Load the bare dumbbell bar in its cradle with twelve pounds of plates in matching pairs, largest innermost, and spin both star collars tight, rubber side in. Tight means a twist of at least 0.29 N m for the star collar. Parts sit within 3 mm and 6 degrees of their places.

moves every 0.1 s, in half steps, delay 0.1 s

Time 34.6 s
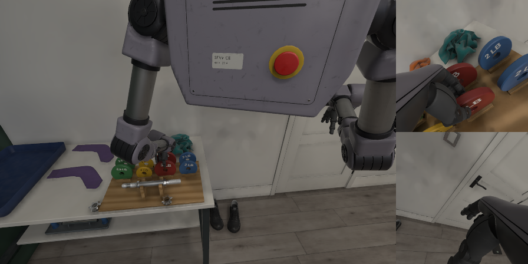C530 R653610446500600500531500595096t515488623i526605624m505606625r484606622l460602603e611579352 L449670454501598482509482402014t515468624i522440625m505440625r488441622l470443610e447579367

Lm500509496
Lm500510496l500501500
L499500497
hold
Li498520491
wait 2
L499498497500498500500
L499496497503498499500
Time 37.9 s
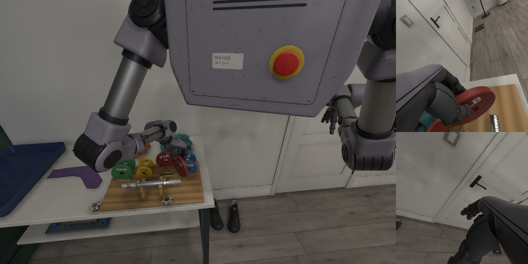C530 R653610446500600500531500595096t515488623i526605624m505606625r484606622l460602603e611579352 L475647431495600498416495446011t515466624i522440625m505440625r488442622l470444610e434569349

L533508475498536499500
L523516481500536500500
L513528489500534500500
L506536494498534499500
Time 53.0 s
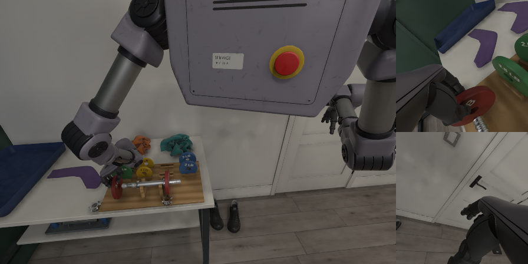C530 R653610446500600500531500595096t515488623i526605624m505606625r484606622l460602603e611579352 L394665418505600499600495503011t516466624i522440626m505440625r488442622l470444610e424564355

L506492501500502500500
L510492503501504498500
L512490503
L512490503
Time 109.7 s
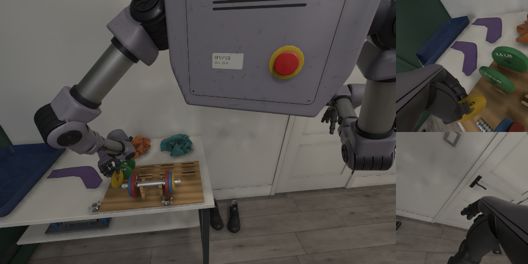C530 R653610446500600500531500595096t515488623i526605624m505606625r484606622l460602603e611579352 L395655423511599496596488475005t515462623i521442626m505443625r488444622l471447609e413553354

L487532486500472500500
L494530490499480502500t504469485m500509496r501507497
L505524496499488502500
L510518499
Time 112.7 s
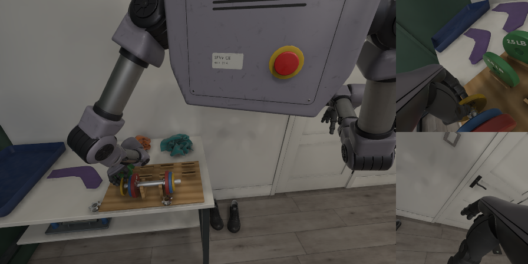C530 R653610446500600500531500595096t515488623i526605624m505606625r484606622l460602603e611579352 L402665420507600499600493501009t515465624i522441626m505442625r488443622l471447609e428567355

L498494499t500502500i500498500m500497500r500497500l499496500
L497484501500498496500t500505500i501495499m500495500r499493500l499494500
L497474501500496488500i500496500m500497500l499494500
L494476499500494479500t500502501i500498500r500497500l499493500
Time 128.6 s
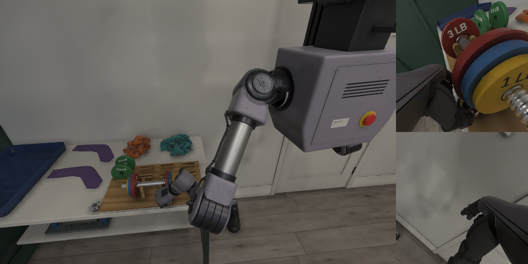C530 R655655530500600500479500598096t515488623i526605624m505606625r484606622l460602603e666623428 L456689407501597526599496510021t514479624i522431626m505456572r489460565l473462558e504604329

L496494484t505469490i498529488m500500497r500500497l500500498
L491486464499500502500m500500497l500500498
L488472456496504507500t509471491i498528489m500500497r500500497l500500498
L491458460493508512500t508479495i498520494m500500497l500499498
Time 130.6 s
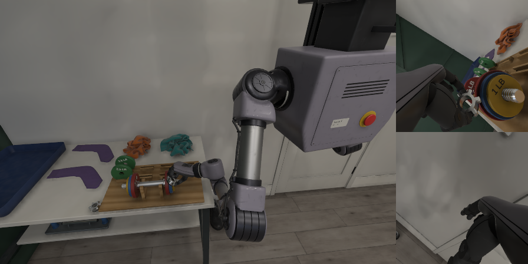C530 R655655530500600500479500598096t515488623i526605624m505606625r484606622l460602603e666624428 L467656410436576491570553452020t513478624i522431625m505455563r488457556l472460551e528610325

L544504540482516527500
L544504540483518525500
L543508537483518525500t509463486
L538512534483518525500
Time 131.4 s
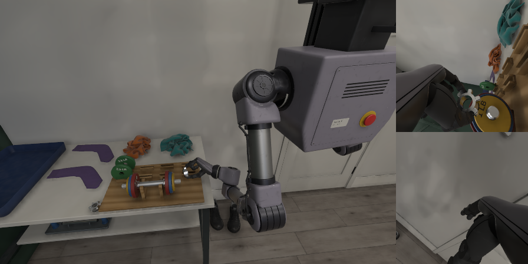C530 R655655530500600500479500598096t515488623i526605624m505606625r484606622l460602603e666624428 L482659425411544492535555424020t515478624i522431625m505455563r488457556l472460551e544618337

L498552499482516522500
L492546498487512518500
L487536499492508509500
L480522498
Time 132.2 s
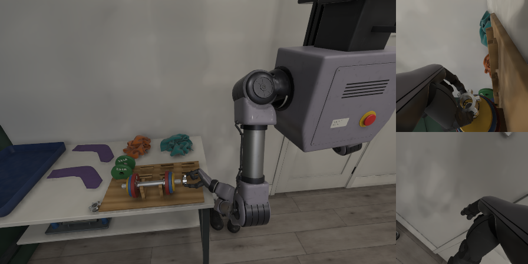C530 R655655530500600500479500598096t515488623i526605624m505606625r484606622l460602603e666623428 L480674426403524500512547413020t515478624i522431625m505455563r488457556l472460551e536621342

L494500499500498504500
L488500497500496507500
L485498498500498504500
L487498499
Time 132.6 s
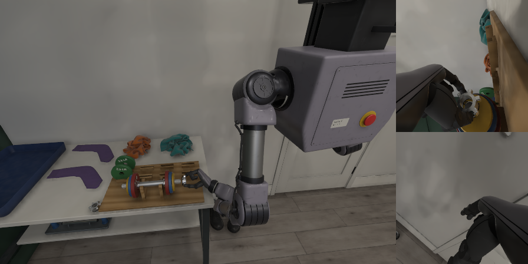C530 R655655530500600500479500598096t515488623i526605624m505606625r484606622l460602603e666624428 L479674425402522499512548413020t515478624i522431625m505455563r488457556l472460551e535621343

L488500497
L488500500497500501500
L493500500484500500500
L496500502469500498500
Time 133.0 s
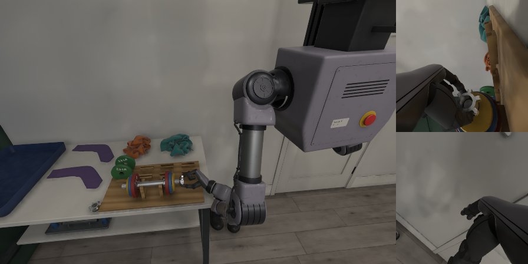C530 R655655530500600500479500598096t515488623i526605624m505606625r484606622l460602603e666623428 L477674425402521498512547412020t515478624i522431625m505455563r488457556l472460551e533621343

L495500504463500497500
L496500502460500497500
L498500503458500496500
L502500504463500497500
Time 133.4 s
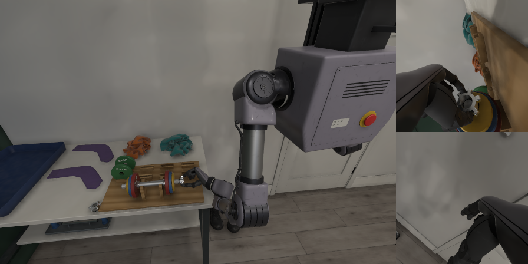C530 R655655530500600500479500598096t515488623i526605624m505606625r484606622l460602603e666623428 L477674426403522492513523403020t515478624i522431625m505455563r488457556l472460551e535620340

L502500501476500498500
L502500501
hold
hold
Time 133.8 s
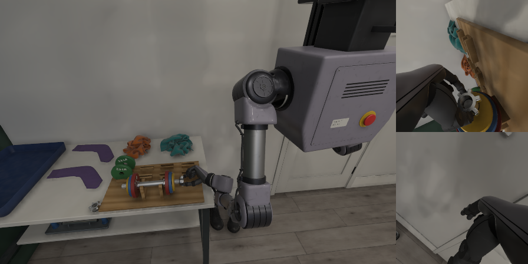C530 R655655530500600500479500598096t515488623i526605624m505606625r484606622l460602603e666624428 L477674426403522488513505401020t515478624i522431625m505455563r488457556l472460551e536620340

L501502498t502480495i498520494
L500504496t500501500i500501500
L500506493i500499500
L501508491499500502500t501500500i500501500
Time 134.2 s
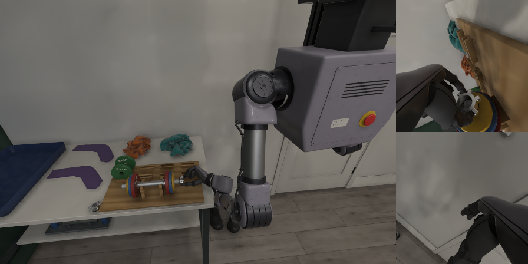C530 R655655530500600500479500598096t515488623i526605624m505606625r484606622l460602603e666623428 L477674426403522489513505401022t514479624i523430626m505455563r488457556l472460551e536620340

L501508487498506508500
L499508486495510516500t501502500i500501499
L497510485495512520500t501507500i500498499m500500501r500500501l500500501
L497510485495514520500t501505500i500502499m500501504r500501503l500501503
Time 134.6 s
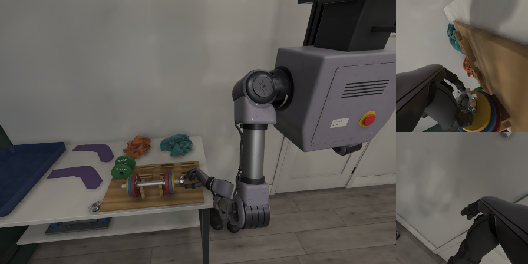C530 R655655531500600500479500598096t515488623i526605624m505606625r484606622l460602603e666623428 L477675424401514493507504400026t515480624i523423626m505455563r488457556l472460551e535619339

L496508486494514518500t500506500i500500499m500501506r500501505l500501504
L496508486494512518500i500500499m500501507r500502506l500501504
L497512485496506511500t499505500i500497499m500500506r500502506l500501504
L499516481498502503500t500507500i501495500m500500505r500501505l500501504
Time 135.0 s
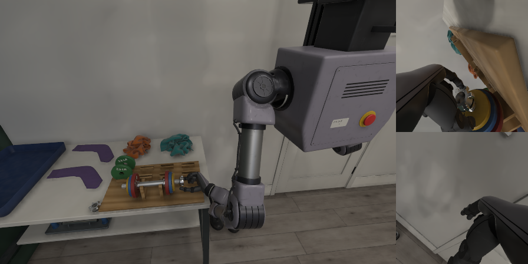C530 R655655530500600500479500598096t515488623i526605624m505606625r484606622l460602603e666623428 L476676422400501502498501400035t515487624i524417625m505456570r489459562l473461555e531619338

L500518472t500509500i501492500l500501503
L501516466t500509500i501490500l500501502
L502510457i501493500r500500501
L501498454i500497500
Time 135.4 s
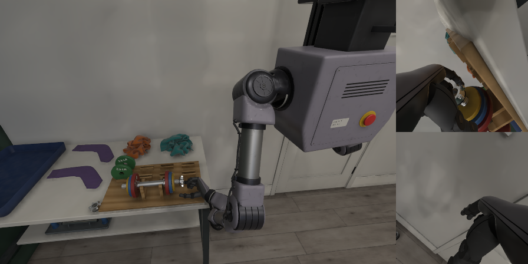C530 R655655530500600500479500598096t515488623i526605624m505606625r484606622l460602603e666623428 L476679416400500503497500400052t515497624i525404625m505456574r489460565l473462559e530618337

L502482457i500501501
L500466468i500504501
L499454486i499506501
L494446506i500504500
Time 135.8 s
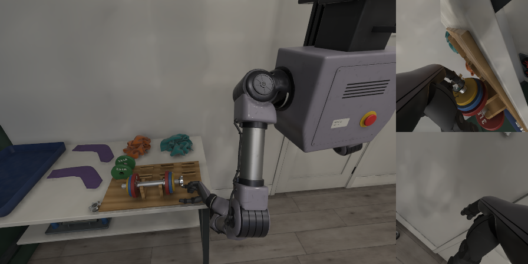C530 R655655530500600500479500598096t515488623i526605624m505606625r484606622l460602603e666624428 L477675407400501503497499400053t515498624i525406626m505456574r489460566l473463559e530613330

L496456523
L496468535i500499500
L494482545
L494500550i500496500
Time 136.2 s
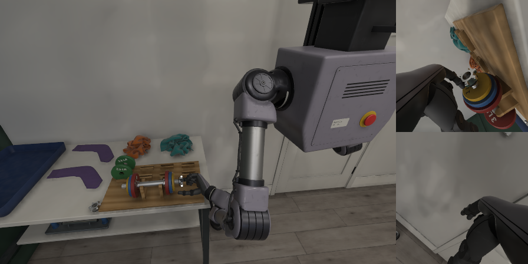C530 R655655530500600500479500598096t515488623i526605624m505606625r484606622l460602603e666623428 L476667412400500503497500400050t515498624i524411626m505456574r489460566l473463559e529611326

L495520544
L497534533i501494499
L498544515
L498546499
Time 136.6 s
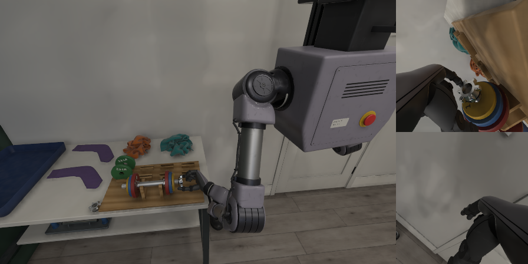C530 R655655530500600500479500598096t515488623i526605624m505606625r484606622l460602603e666623428 L475671421400500502498500400052t515498624i525408626m505456574r489460566l473463559e529616334

L499542481
L501534466
L501518454
L501500450i500502501
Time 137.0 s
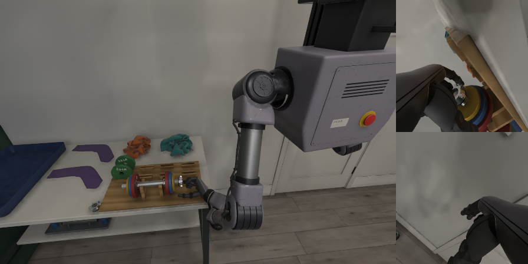C530 R655655530500600500479500598096t515488623i526605624m505606625r484606622l460602603e666624428 L475679416400500503497500400054t515498624i525404625m505456574r489460566l473463559e529618337

L502482457i500504501
L501466466i499506501
L500454484i499506501
L495448504i500503500
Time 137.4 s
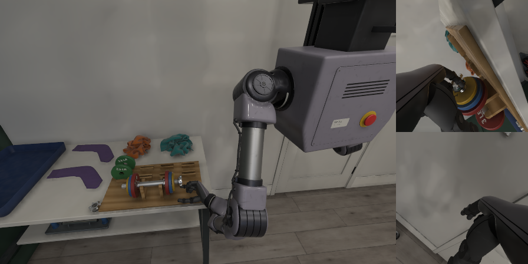C530 R655655530500600500479500598096t515488623i526605624m505606625r484606622l460602603e666624428 L475675407400501503497499400052t515498624i525408626m505456574r489460566l473463559e529613330

L495458520
L494466534
L495484544i500498500
L495500548i500496500
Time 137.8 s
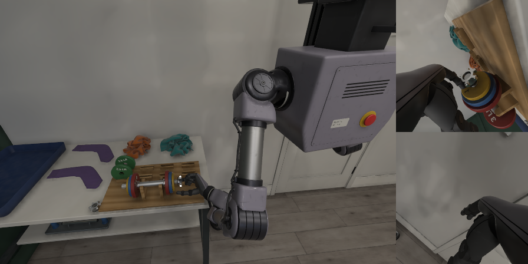C530 R655655530500600500479500598096t515488623i526605624m505606625r484606622l460602603e666623428 L474667412400500503497500400049t515498624i524412626m505456574r489460566l473463559e528611327

L495520541i501495500
L494534534i501493499
L498544515
L501546498i500496499
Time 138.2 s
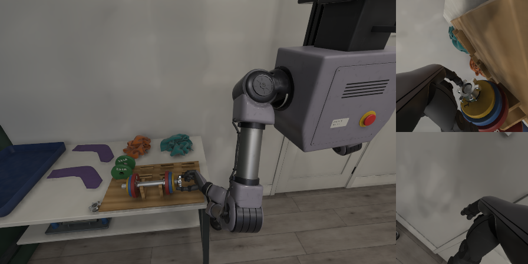C530 R655655530500600500479500598096t515488623i526605624m505606625r484606622l460602603e666623428 L473671421400500503497500400051t515499624i525408626m505456574r489460566l473463559e528616334

L502542480
L501534466i500499500
L501518454i500501501
L502500453i500503501
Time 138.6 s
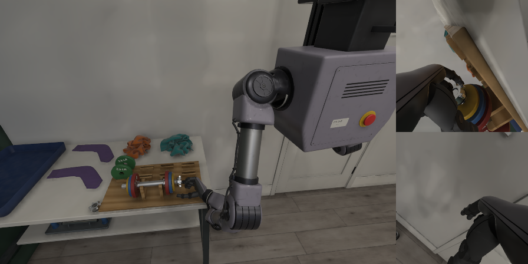C530 R655655531500600500479500598096t515488623i526605624m505606625r484606622l460602603e666624428 L473679417400500503497501400054t515499624i525404625m505456574r489460566l473463559e528618337

L502482457i500505501
L500468468i499507501
L497454485i499506501
L495450504i500503500
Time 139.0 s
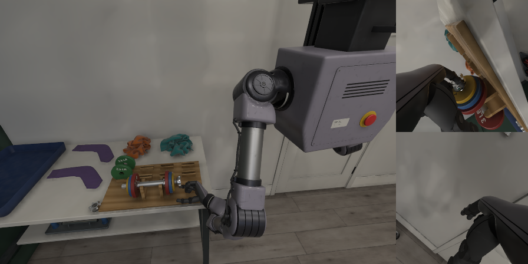C530 R655655530500600500479500598096t515488623i526605624m505606625r484606622l460602603e666624428 L474675407400501503497499400052t515498624i525408626m505456574r489460566l473463559e528613330

L495456520
L497468533
L495484544i500498500
L494498550i500496500
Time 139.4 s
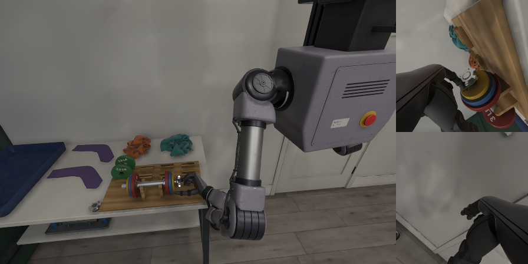C530 R655655530500600500479500598096t515488623i526605624m505606625r484606622l460602603e666623428 L473667412400500503497500400049t515498624i524413626m505456574r489460566l473463559e526610327

L494518543i501495499
L496534535i501493499
L498544515i501494499
L499546497
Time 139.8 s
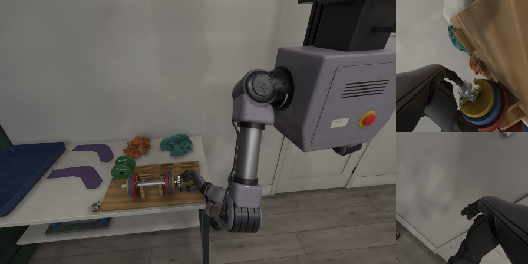C530 R655655530500600500479500598096t515488623i526605624m505606625r484606622l460602603e666623428 L472670420400500502498500400051t515499624i524410626m505456574r489460566l473463559e527616334

L500542479
L501534466
L502516457
L502502453i500503501
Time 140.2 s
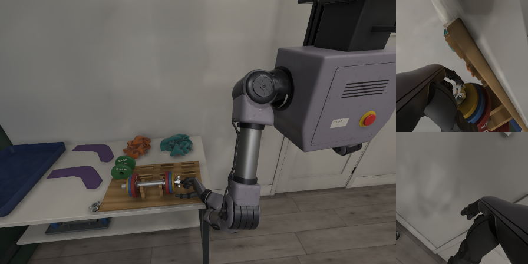C530 R655655531500600500479500598096t515488623i526605624m505606625r484606622l460602603e666624428 L472679416400500503497500400054t515499624i525404625m505456574r489460566l473463559e527618337

L502482457
L501466466i499506501
L497454485i499506501
L495450504i500503500
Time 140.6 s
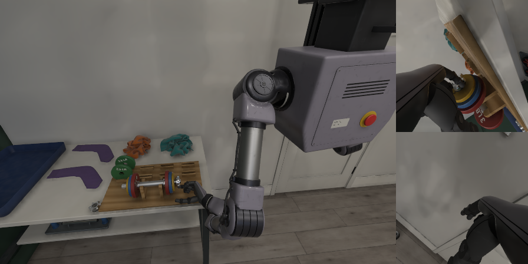C530 R655655530500600500479500598096t515488623i526605624m505606625r484606622l460602603e666624428 L472675407400501503497499400052t515498624i525408626m505456574r489460566l473463559e527613330

L495456520
L495468532
L495482544i500498500
L495500548i500496500
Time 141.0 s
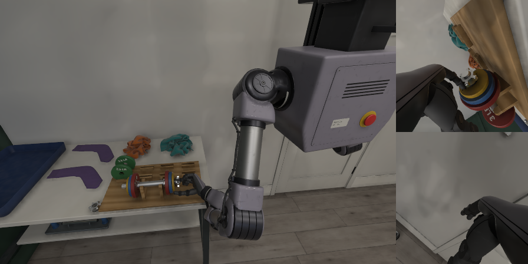C530 R655655530500600500479500598096t515488623i526605624m505606625r484606622l460602603e666623428 L471667412400500503497500400049t515498624i524412626m505456574r489460566l473463559e525610327

L495518544
L496530535i501494499
L499524518i501495499
L500510504i500495499
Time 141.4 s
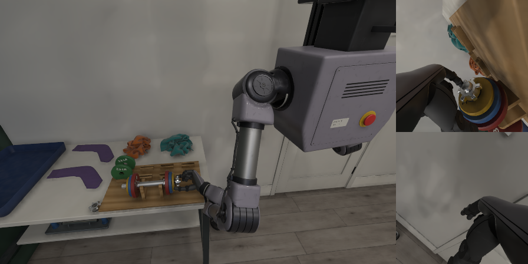C530 R655655530500600500479500598096t515488623i526605624m505606625r484606622l460602603e666623428 L470670420400500503497500400051t515499624i524409626m505456574r489460566l473463559e525615334

hold
hold
L501522498i500498500
L500540493i500499500
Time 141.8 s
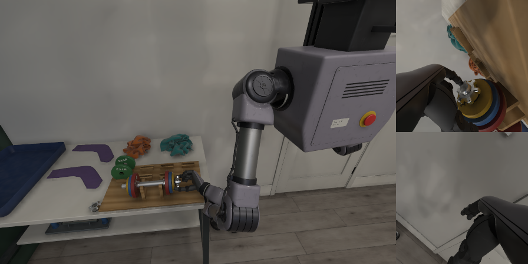C530 R655655530500600500479500598096t515488623i526605624m505606625r484606622l460602603e666624428 L470671420400500503497500400052t515499624i525406625m505456574r489460566l473463559e525616335

L499544481
L502532469i500501500
L502518457i500502501
L503502451i500503501
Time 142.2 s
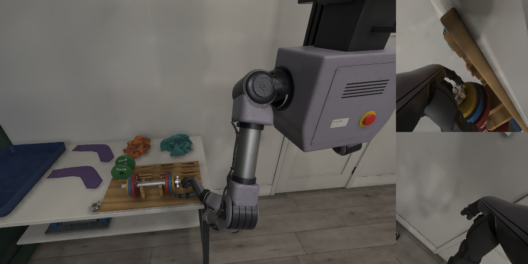C530 R655655531500600500479500598096t515488623i526605624m505606625r484606622l460602603e666624428 L470679416400500503497501400054t515498624i525404625m505456574r489460566l473463559e526618337

L502482457i500505501
L501468463i499507501
L499460481
L498462496i500504500
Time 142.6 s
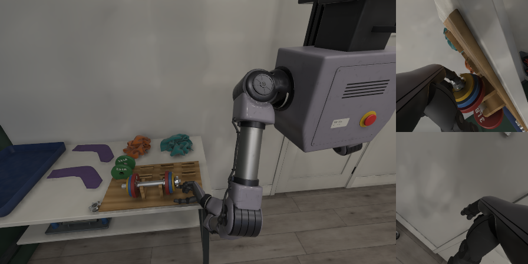C530 R655655530500600500479500598096t515488623i526605624m505606625r484606622l460602603e666624428 L471675407400501503497499400052t515498624i525407626m505456574r489460566l473463559e525613330

L504480500
L512496503t500498500i500501500
L533504507t500495500i500501500
L550504518504498498500t500495500i500503500
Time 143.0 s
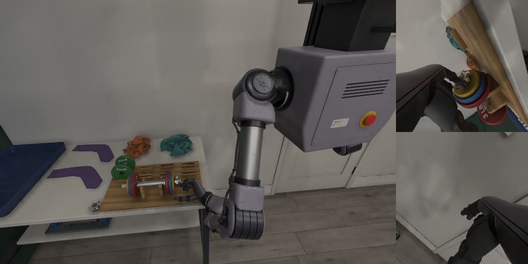C530 R654655530500600500479500598096t515488623i526605624m505606625r484606622l460602603e666623428 L473672407400500503497499400048t515498624i524413626m505456574r489460566l473463559e526611327

L535502539508492486500t500495500
L510504559512488475500t500496500i500503500
L493502568515486474500t500496500i500503500
L492502562514486476500t500501500i500499500
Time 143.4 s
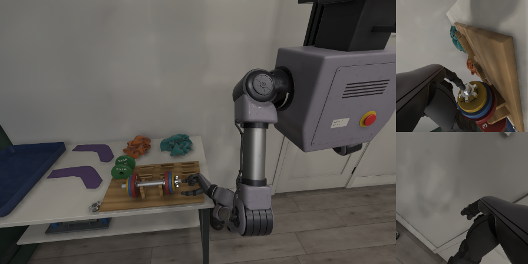C530 R655655530500600500479500598096t515488623i526605624m505606625r484606622l460602603e666623428 L479673414401510497503505400042t515492624i524415626m505456574r489460566l473463559e533615331

L496502546509490480500t500492500i499509499m500500499r500500499
L497502533506494485500t500501500i500501500m500500501r500500501
L498502515504496493500t500499500i500502500r500500501
Lt500501500i500497500m500500501r500500501
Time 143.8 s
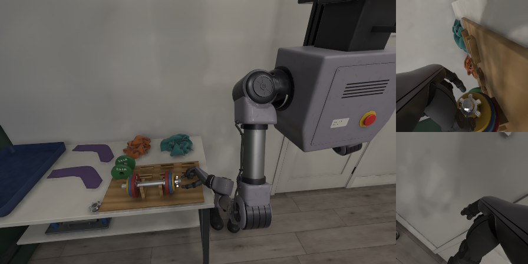C530 R655655530500600500479500598096t515488623i526605624m505606625r484606622l460602603e666624428 L477674425404526491513512402036t515489624i523420626m505456574r489460566l473463559e536619339

hold
Lr500500499
Lt500499500i500502500
L494500499507500500500i500501500
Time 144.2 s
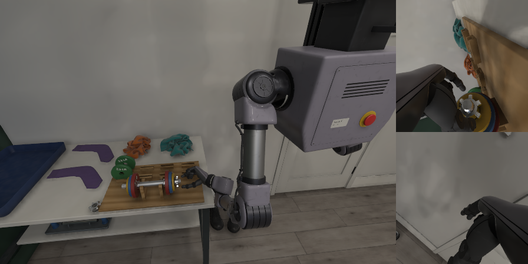C530 R655655530500600500479500598096t515488623i526605624m505606625r484606622l460602603e666624428 L477674425404526490513513402037t515489624i524418626m505456575r489460566l473463559e536620339

L487500499513500501500t500490499i499509499m500500499r500500499
L480500498513500501500t500499500i500501500m500500499r500500501
L479500497513500501500t500498500i500503500r500500501
L476500498t500502500i500498500m500500501
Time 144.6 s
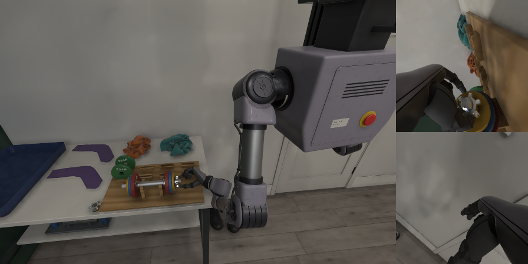C530 R655655530500600500479500598096t515488623i526605624m505606625r484606622l460602603e666623428 L474674425404526492513521403030t515484624i523423625m505456574r489460566l473463559e533619339

L473500498m500500501
L481498501i500499500
hold
hold
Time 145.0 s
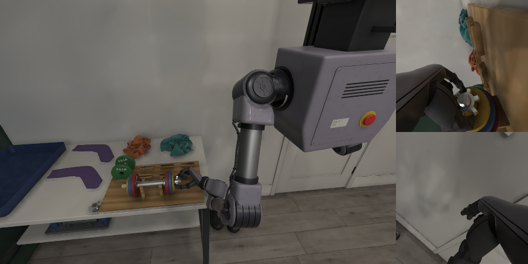C530 R654655530500600500479500598096t515488623i526605624m505606625r484606622l460602603e666623428 L470674425404526493513523404031t515485624i523422625m505456575r489460567l473463559e529619339

hold
L500500500497500501500t500498500i500501500
L500500500496500500500t500495500i500505500
L500500500496500500500
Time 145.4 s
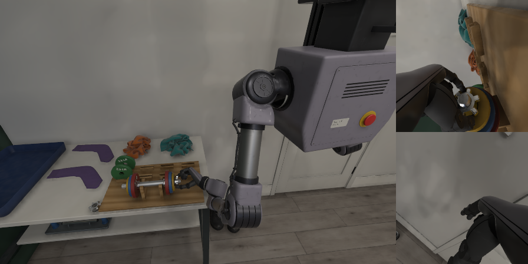C530 R655655530500600500479500598096t515488623i526605624m505606625r484606622l460602603e666623428 L470674425404526493513522403031t515485624i523422625m505456575r489460567l473463559e529619339

L500500500496500500500t500496500i500505500
L500500500496500500500t500496500i500504500
L500500500494500499500i500504500
L500502500488500497500t500495499i499506499m500500499r500500499
